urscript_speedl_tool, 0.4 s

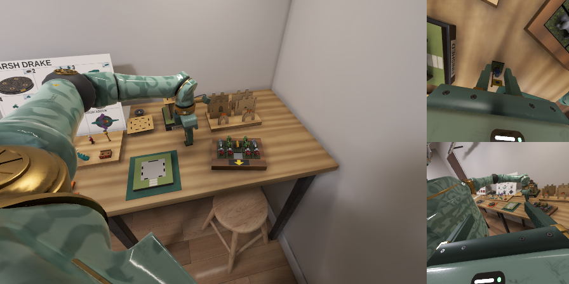R 291 186 47, -86 7 51, 51 12 85, 110. L -94 499 547, 0 100 0, 37 0 -93, 29. Base. Head 41 44. Camera 1383, 0 69 72, 100 0 0

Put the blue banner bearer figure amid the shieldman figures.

speedl(in_tool([0.000, 0.000, 0.000, 0.00, 0.00, 0.00]), a=5) # right
rq_move(0) # right
speedl(in_tool([0.001, 0.001, -0.001, 0.00, 0.00, 0.00]), a=5) # left
rq_move(229) # left
set_base([0.000, 0.000, 0.000])
set_head([0.00, 0.00])
